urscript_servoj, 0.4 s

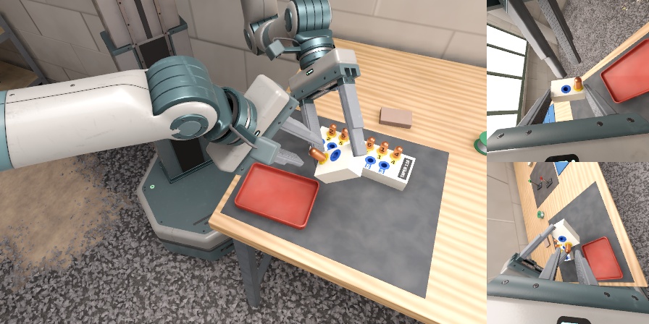R joints 76 29 -92 105 -95 44 71, 572 66 1025, 4 66 -75, 3 -75 -66, 35. L joints 2 6 -11 130 12 -70 115, 597 124 995, 81 -31 -50, -58 -29 -76, 80. Torso joints 843. Camera 826 -166 1451, -54 25 -80, 51 86 -7
servoj([1.3214, 0.5147, -1.6063, 1.8292, -1.6549, 0.7635, 1.2409]) # right
rq_move(184) # right
servoj([0.0354, 0.1005, -0.1941, 2.2647, 0.2126, -1.2288, 1.9986]) # left
rq_move(96) # left
set_torso([0.843])

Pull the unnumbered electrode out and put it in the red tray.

servoj([1.2775, 0.4543, -1.6220, 1.7736, -1.7154, 0.7333, 1.2557]) # right
rq_move(192) # right
servoj([0.0342, 0.1005, -0.1939, 2.2661, 0.2133, -1.2271, 1.9987]) # left
rq_move(116) # left
